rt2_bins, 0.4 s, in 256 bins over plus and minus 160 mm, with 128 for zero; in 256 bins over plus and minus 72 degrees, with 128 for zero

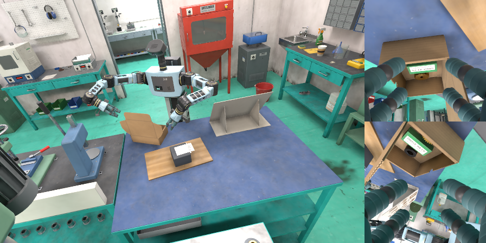R 530 -206 226, -21 71 -67, -75 -55 -36, 35, tips 18 -25 131, 19 25 131, -19 25 131, -19 -26 131. L 532 218 166, 0 -54 -84, 99 -11 7, 40, tips 18 28 131, 19 -28 131, -19 -28 131, -19 28 131. Base. Camera 1461 706 936, -74 -32 -58, -31 94 -13

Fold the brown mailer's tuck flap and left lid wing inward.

0 161 163 161 149 163 94 177 128 128 128 128 128 128 128 128 128 128 128 128 187 124 143 108 107 122 164 128 128 128 128 128 128 128 128 128 128 128 128 128 128 128
